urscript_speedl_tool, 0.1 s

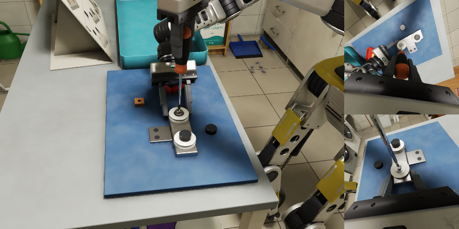R 25 498 597, 12 63 -77, -99 1 -15, 48. L 28 316 580, 0 100 -1, -55 -1 -84, 29. Camera 530, 2 65 76, 100 -2 0

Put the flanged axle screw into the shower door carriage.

speedl(in_tool([0.000, 0.000, 0.000, 0.00, 0.00, 0.00]), a=5) # right
rq_move(168) # right
speedl(in_tool([-0.001, 0.004, 0.000, 0.04, -0.01, -2.02]), a=5) # left
rq_move(211) # left
